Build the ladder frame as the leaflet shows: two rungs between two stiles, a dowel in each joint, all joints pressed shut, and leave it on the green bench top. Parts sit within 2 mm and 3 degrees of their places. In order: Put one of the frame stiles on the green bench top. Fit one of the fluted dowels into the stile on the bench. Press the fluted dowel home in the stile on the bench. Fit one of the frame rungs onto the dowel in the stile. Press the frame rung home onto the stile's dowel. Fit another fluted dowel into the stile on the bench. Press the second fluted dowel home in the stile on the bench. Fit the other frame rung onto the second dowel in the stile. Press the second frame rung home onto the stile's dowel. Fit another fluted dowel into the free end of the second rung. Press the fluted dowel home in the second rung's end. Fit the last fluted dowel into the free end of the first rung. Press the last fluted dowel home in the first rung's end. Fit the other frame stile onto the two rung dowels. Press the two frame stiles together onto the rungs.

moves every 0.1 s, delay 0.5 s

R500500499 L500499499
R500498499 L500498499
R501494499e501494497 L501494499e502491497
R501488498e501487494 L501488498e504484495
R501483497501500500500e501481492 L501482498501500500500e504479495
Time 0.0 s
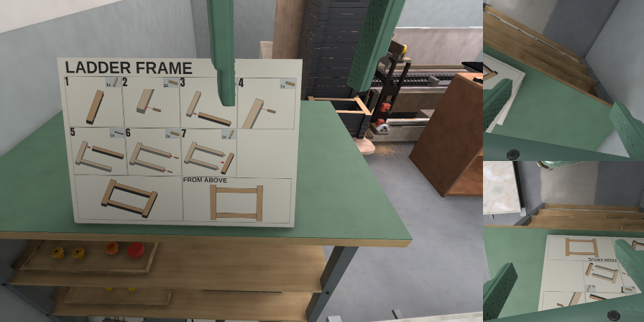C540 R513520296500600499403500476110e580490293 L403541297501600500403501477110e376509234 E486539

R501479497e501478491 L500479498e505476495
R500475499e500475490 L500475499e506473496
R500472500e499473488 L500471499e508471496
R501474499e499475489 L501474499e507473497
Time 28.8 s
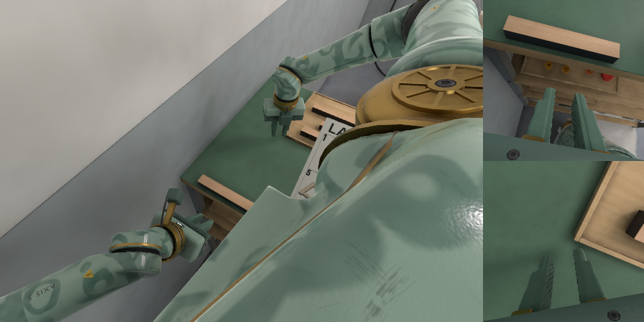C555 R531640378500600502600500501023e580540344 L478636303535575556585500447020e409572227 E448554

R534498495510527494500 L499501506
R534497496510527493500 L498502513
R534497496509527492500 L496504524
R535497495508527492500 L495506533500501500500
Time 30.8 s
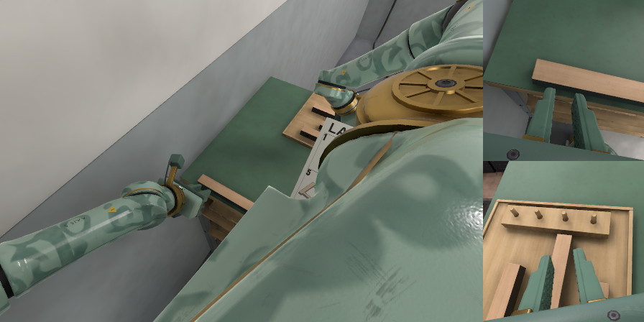C555 R598631365570568479471500404023e587538339 L474640326535575556584500446020e420564243 E448554

R512511493498507497500
R507510495
R503506498
hold
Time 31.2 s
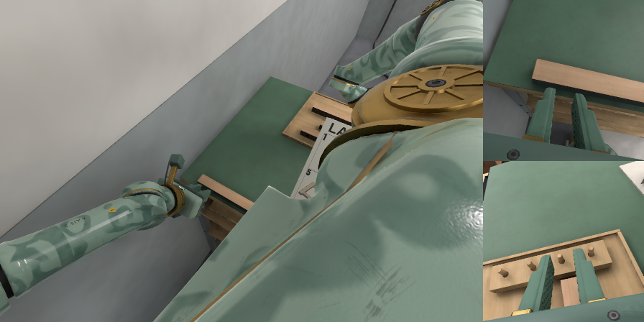C555 R611630360563554444434500425023e578546344 L474640326535575556584500446020e420564243 E448554

R500500500500500500500
hold
hold
hold
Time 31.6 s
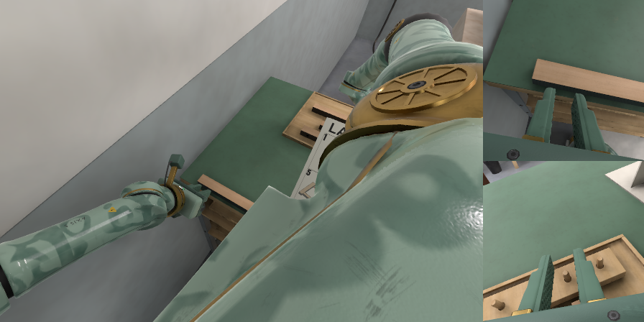C555 R616634357560550437427500431023e574551345 L474640326535575556584500446020e420564243 E448554

hold
hold
R500499499
hold
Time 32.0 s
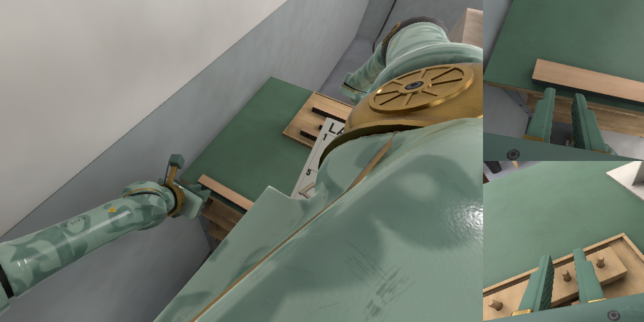C555 R616634357560550437427500431023e573552346 L474640326535575556584500446020e420564243 E448554

R501499500
hold
R500499500
R500500500 L500501501
R500502500 L499504502
R500504501500501500500 L499508503
R499507501 L499512504
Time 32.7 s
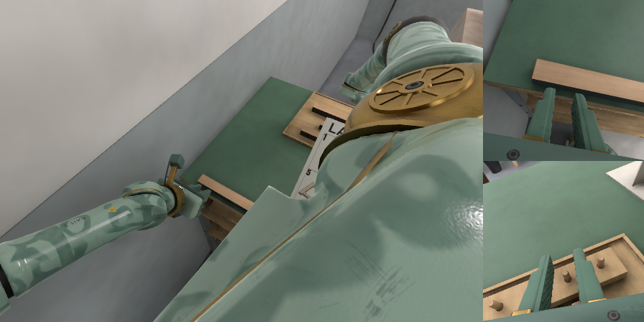C555 R616634357560550437427500431023e573552346 L474640326535575556584500446020e420564243 E448554

R499509501 L500513504
R500509501 L501510504
R500507500 L502505503
R500505500 L501502502
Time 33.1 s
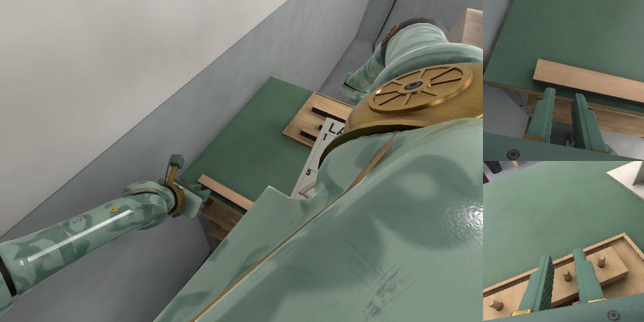C555 R616635357559550437427500432023e572553346 L474642327535575556584500446020e422565243 E448554

R500503500
hold
R500500500500500500477
hold
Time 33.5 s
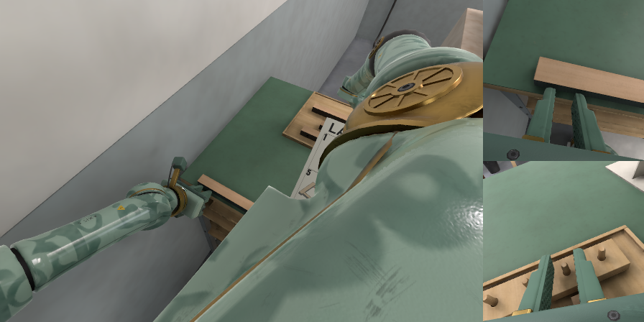C555 R616639358559550436427500432023e570558346 L474646329535575556584500446020e425567245 E448554

hold
hold
R500498499
R500494499
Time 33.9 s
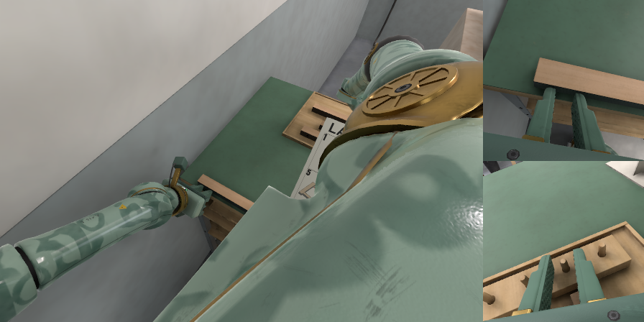C555 R616640358559550436427500432012e569560345 L474647329535575556584500446020e426567245 E448554

R500487500500500501500
R498478501500499501500
R490476503502496503500
R478481506505491505500
R466490510508486509500
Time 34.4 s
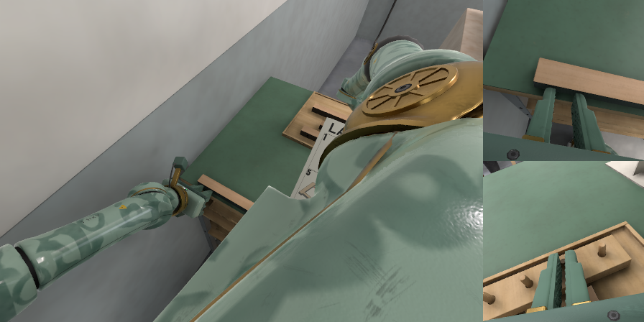C555 R616639358559550436427500432006e570558346 L474647329535575556584500446020e426567245 E448554

R455498514510482512500
R448502516510480515500
R445504514509479517500
R444504511508478518500
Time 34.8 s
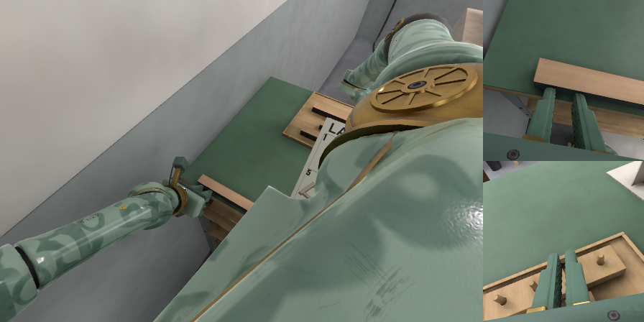C555 R613631359560553440430499429006e578545344 L474647329535575556584500446020e426567245 E448554

R444504509507478518500
R444504507505478518500
R444504505504479519500
R443504503502478520500
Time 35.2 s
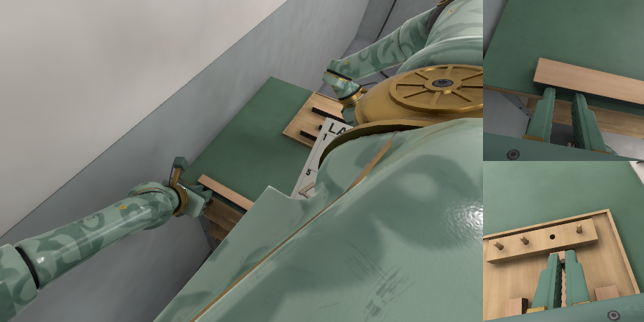C555 R597630364562568462448500415006e584539341 L474647329535575556584500446020e426567245 E448554

R443503500501478520500
R443503497499478519500
R443502495498478519500
R443502493496478520500
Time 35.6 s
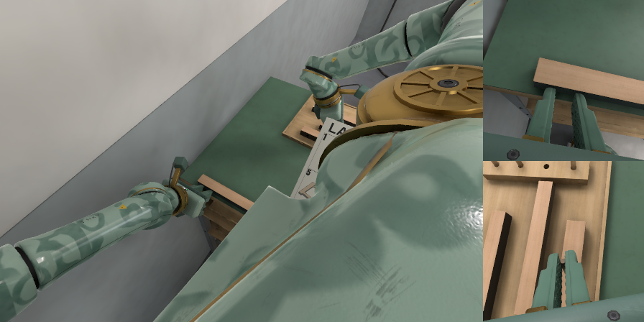C555 R571632369548587490481500402006e587537339 L474647329535575556584500446020e426567245 E448554

R443502490494478519500
R444502487493479518500
R444501485492478518500
R445501483490478518500
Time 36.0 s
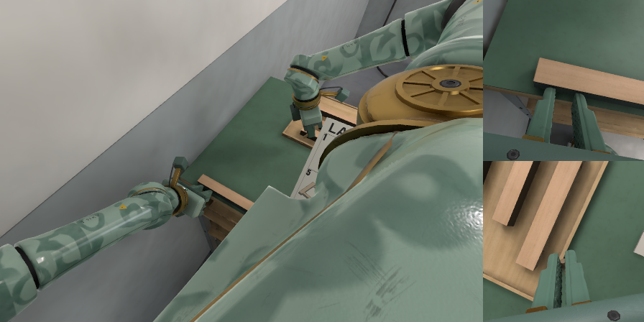C555 R550633369527596502509500400006e587537339 L474647329535575556584500446020e426567245 E448554

R445501480489478517500
R446501478488479515500e471508515
R447500475487479514500e467508515
R451500475487480513500e464510514
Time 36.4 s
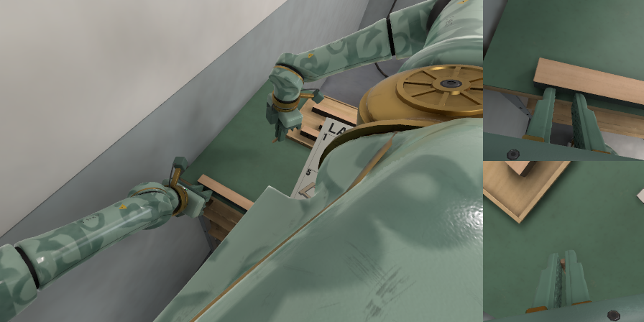C555 R524634364497600498543499410006e581539343 L474647329535575556584500446020e426567245 E448554

R457502473488483510500
R467503477491488507500
R480503483495493504500
R491502490
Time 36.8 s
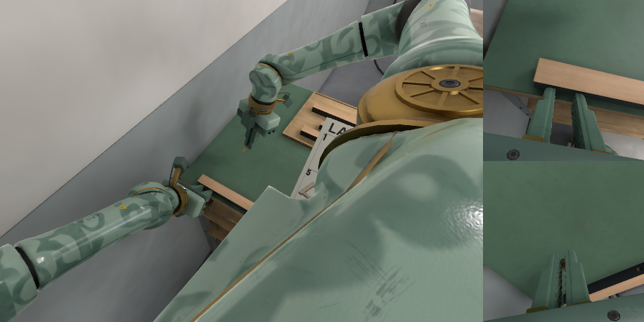C555 R501634356478595478569499428006e569543349 L474647329535575556584500446020e426567245 E448554

R497501495
hold
hold
hold
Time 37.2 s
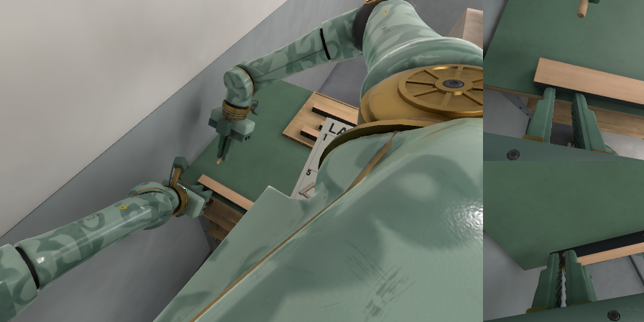C555 R485635346473587459583500445006e558547353 L474647329535575556584500446020e426567245 E448554

R500505500
R500511499
R500518498
R500523498499500500500
R499521498
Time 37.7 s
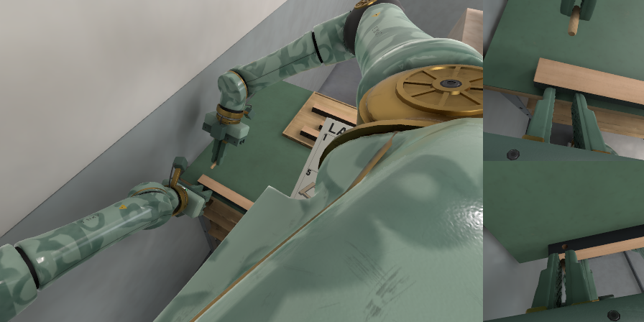C555 R483635344473587458584500446006e557548353 L474647329535575556584500446020e426567245 E448554

R498516496
R497510495
R497505495
R497502495
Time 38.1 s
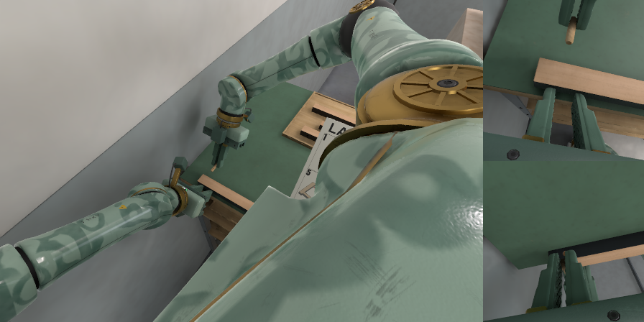C555 R483641344473586458584500446006e554551353 L474647329535575556584500446020e426567245 E448554

R496500493
R495499492
R495500491
R496500492
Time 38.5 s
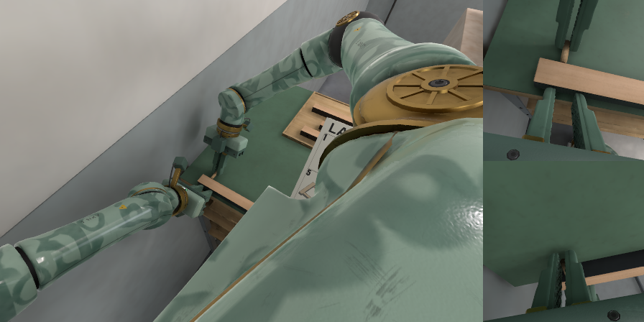C555 R482647342473586457584499446006e551554353 L474647329535575556584500446020e426567245 E448554

R496500492
R496500493499500501500
R497500494
hold
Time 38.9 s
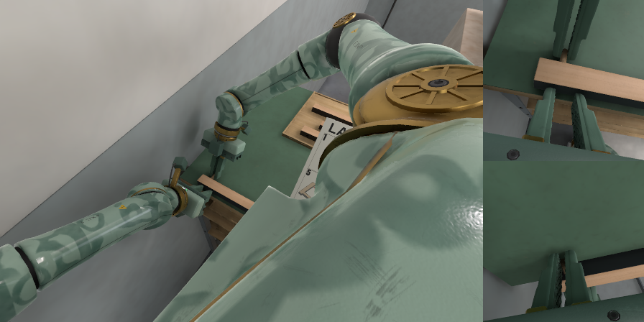C555 R481647341473586458584499446006e551554353 L474647329535575556584500446020e426567245 E448554

hold
R499500497
R500500499
R501500501
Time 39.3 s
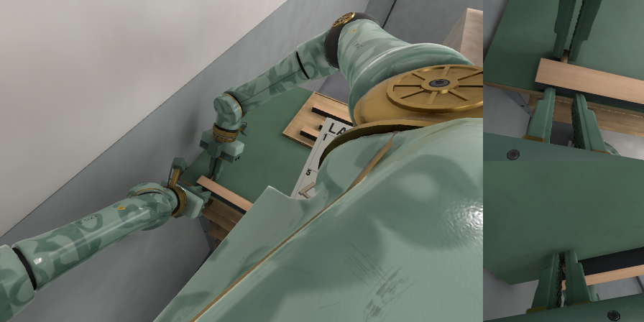C555 R480647340473587458584500446006e551554353 L473647328535576555584500447020e425567245 E448554

R502500502500500500510
R502500502500500500508
hold
hold
hold
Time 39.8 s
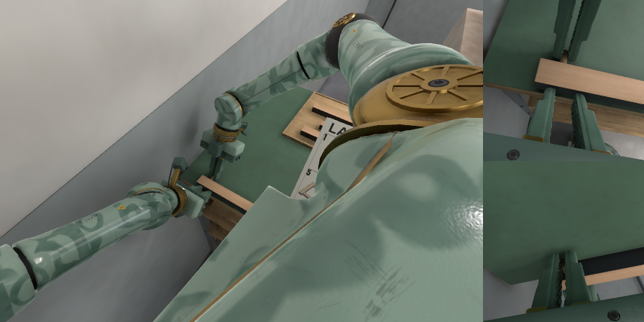C555 R480647340473586457584500446006e551554353 L474647329535576555584500446020e426567245 E448554

R502500503
R505500507
R506499509
R506499508
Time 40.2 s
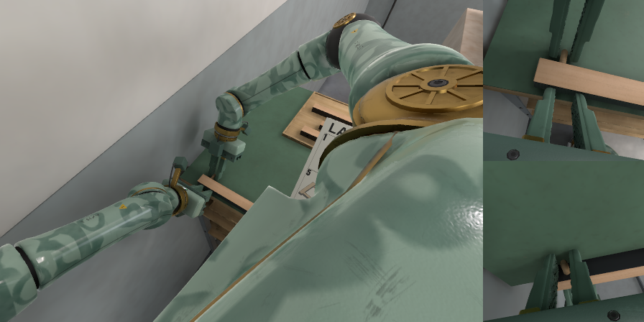C555 R481647341473586457584500446014e551554353 L474647329535575556584500446020e426567245 E448554

R504500505
hold
hold
R500499499500500500486
hold
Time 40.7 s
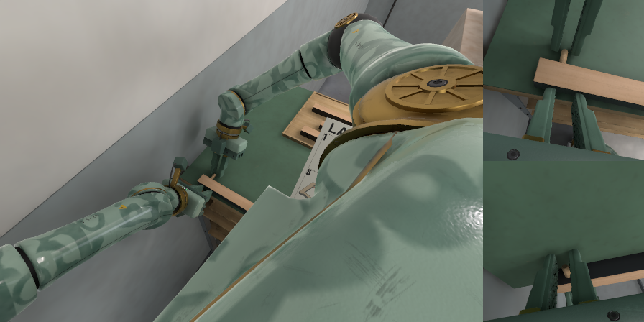C555 R482647343473586457584500446014e552554353 L474647329535575556584500446020e426567245 E448554

hold
hold
hold
R499500498
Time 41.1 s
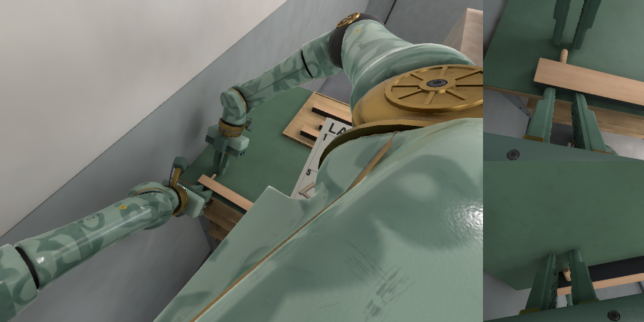C555 R483647344473586457584500446014e552554352 L474647329535575556584500446020e426567245 E448554

R497500496
R496500494
R494499491
R493499489
R491499486
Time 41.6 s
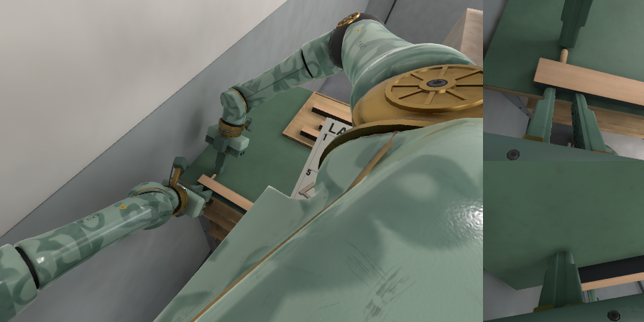C555 R483647344473586457584500446000e552554352 L474647329535575556584500446020e426567245 E448554

R491499484
R490499483
R491499483 L507498504
R491499484
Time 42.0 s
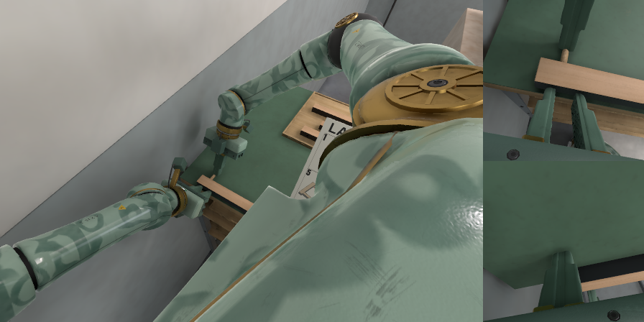C555 R482647342473587458584500445000e552554353 L473647328535576555585500447020e425567245 E448554

hold
hold
hold
R496499491
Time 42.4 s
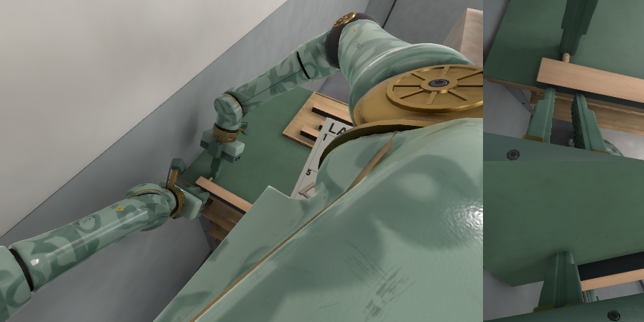C555 R480647340474588460583500445000e551554353 L472647328534577555585501447020e425566244 E448554

R499498495
R504495502
R508490508
R515484514499503500500
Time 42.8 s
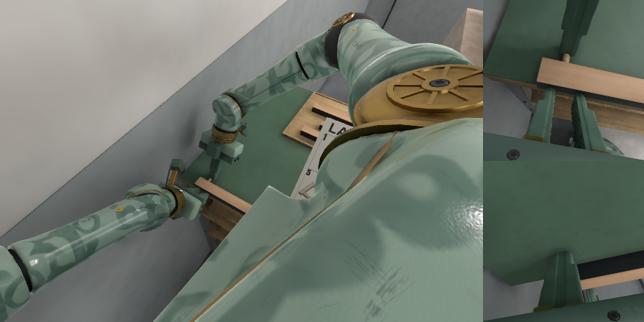C555 R480647340474588460583500445000e550554353 L472647327533577554585501447020e424566244 E448554

R523480520501508499500
R533482524503514498500
R541488526504519496500
R547493528505521495500
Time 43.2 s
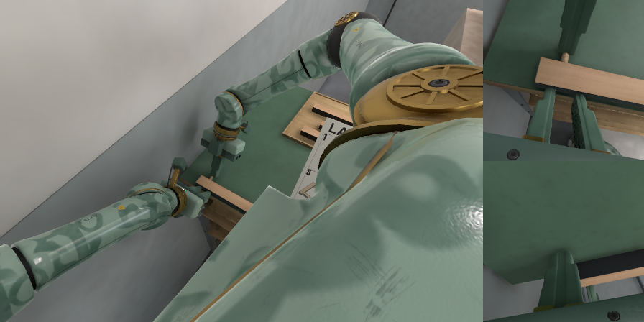C555 R482645342473587458584500446000e552553353 L474647329535576555584500446020e426567245 E448554

R550495529505523494536
R551495529505524494500
R551495529504524493500
R551495529503523493500
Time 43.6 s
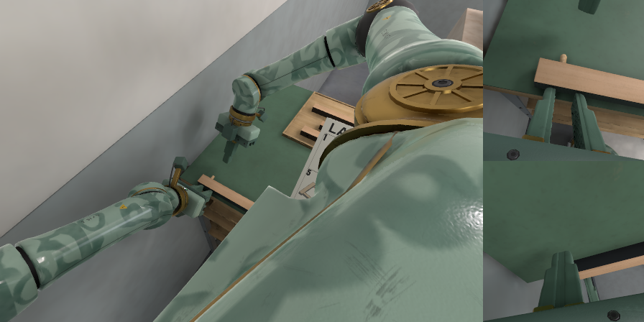C555 R494639351469589467572500431000e566546350 L474647329535575556584500446020e426567245 E448554

R551495529503523492500
R552495529503523492500
R552495528502523492500e516494487 Le500499500
R553495528501524492500
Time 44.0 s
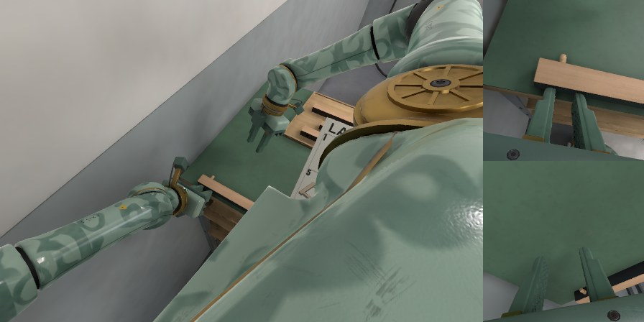C555 R515637364469594484545500411036e581540343 L474647329535575556584500446020e426567245 E448554

R551495528500524492500
R553495528500524492500
R552494527499523492500
R553494527499523492500
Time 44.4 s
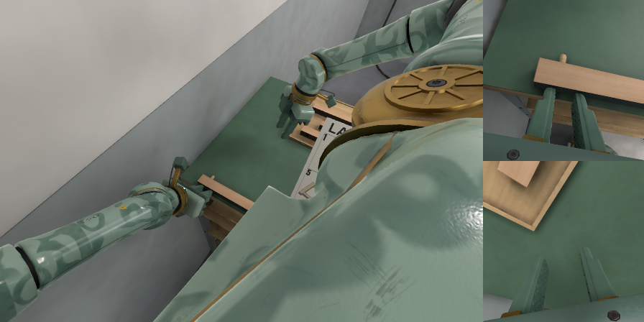C555 R537635376476597497513500401036e589536337 L474647329535575556584500446020e426567245 E448554

R552495526498523492500
R548497524497521492500
R540499520497518494500
R529501514498513495500
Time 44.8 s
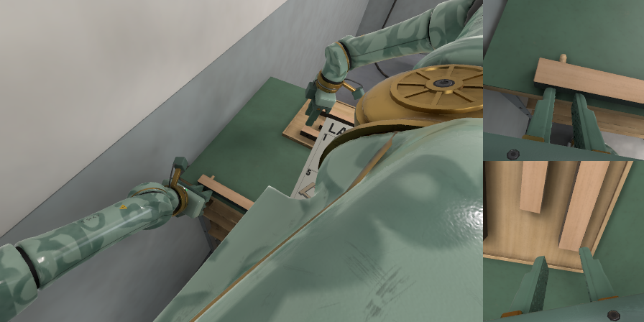C555 R559633388487599502478499402036e592534335 L474647329535575556584500446020e426567245 E448554

R516503508500508497500
R506502503
hold
R500500500
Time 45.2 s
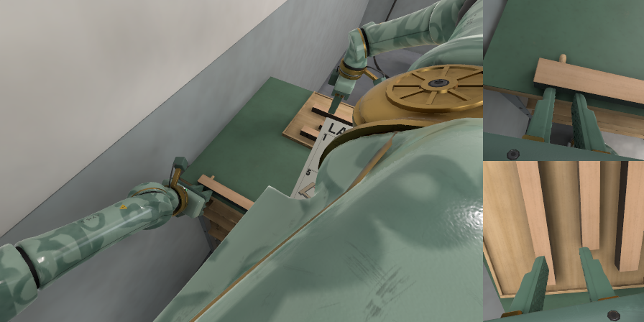C555 R579631398497600500449499414036e588536338 L474647329535575556584500446020e426567245 E448554

R500500500
R501500499
R503503497
R506507494
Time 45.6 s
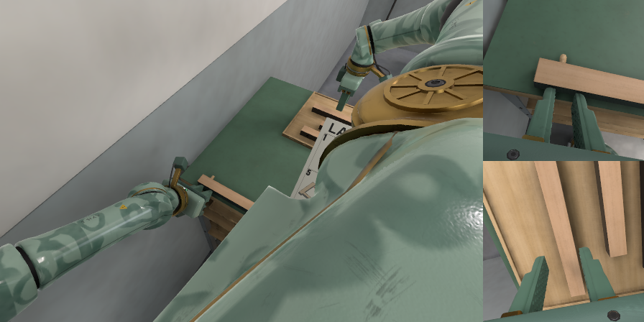C555 R583632400500600500443500418036e586537339 L474647329535575556584500446020e426567245 E448554

R509514492
R510520490
R508522492500500499500
R505520495
R503515498
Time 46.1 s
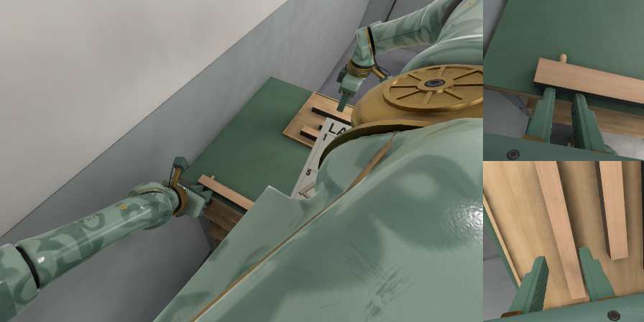C555 R584634399500600500443500418036e586537339 L474647329535575556584500446020e426567245 E448554

R501510499
R500505499
R500501499500500500464
hold
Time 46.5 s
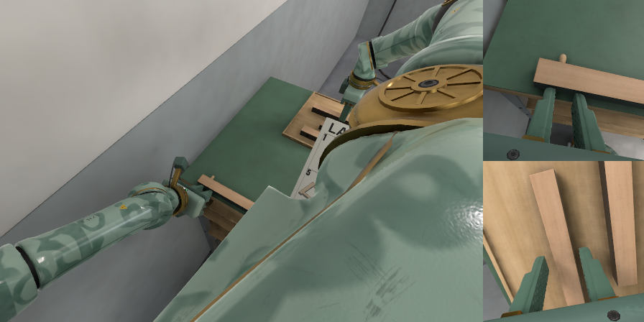C555 R588643396501600500443501418036e584540341 L474647329535575556584500446020e426567245 E448554

R500500500
hold
R500499500
R500495500
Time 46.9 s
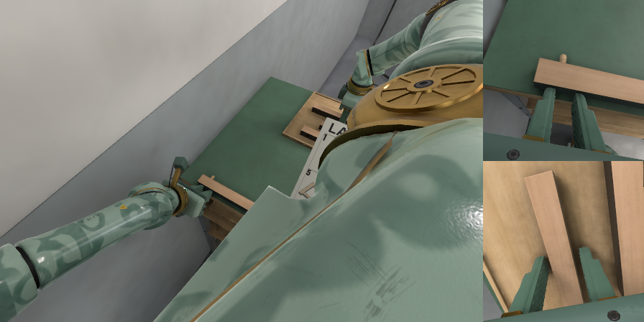C555 R588646396501600500443501418034e582542342 L474647329535575556584500446020e426567245 E448554

R500490500
R498481499500499500500
R493474499500497500500
R481476498500491500500
R467483497500484501500
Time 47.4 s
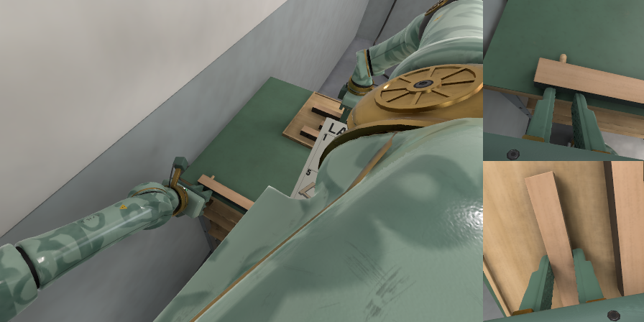C555 R588645396501600500443501418022e583542342 L474647329535575556584500446020e426567245 E448554

R454493496500478501500
R446500495500474500500
R443503492499473500500
R443504489499472501500
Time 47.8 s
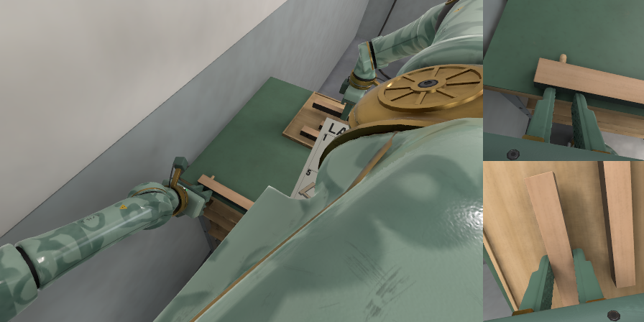C555 R587639396501600500445501417022e586538339 L474647329535575556584500446020e426567245 E448554

R443504488500472501500
R443503486500472501500
R444503484500472500500
R446503482500472500500
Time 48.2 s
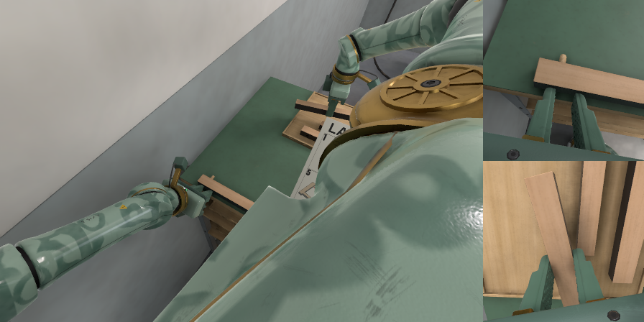C555 R570635394501600501472501404022e587536339 L474647329535575556584500446020e426567245 E448554

R446503481499472501500e478507513
R447503479499472501500e475506513
R447502478500472500500e474506512
R448504474500472500500e471508512
